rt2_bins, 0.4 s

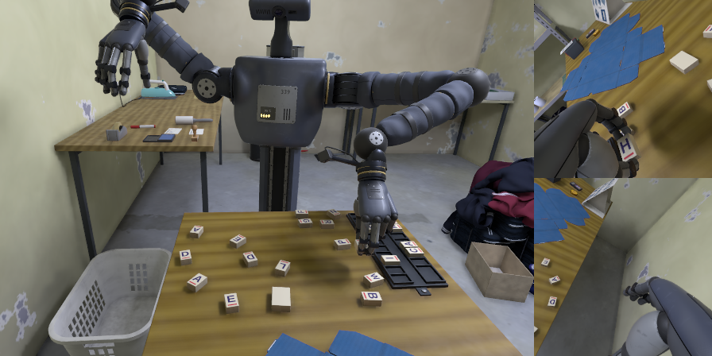R 478 -274 367, 0 0 -100, 100 0 0, 96, tips 15 -12 123, 21 106 124, 4 106 125, -13 107 122, -28 104 102. L 535 243 66, 0 0 -100, -99 -11 0, 31, tips 15 -22 124, 23 -68 125, 7 -67 125, -10 -42 58, -22 -41 52. Base. Camera 1180 111 465, -92 -12 -38, -14 99 3

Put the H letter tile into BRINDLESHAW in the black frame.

0 128 128 128 128 128 128 0 128 128 128 128 128 128 128 128 128 128 128 128 128 128 128 110 126 128 129 128 70 212 128 128 128 128 128 128 128 128 128 128 128 128 128 128 128 128 128 128
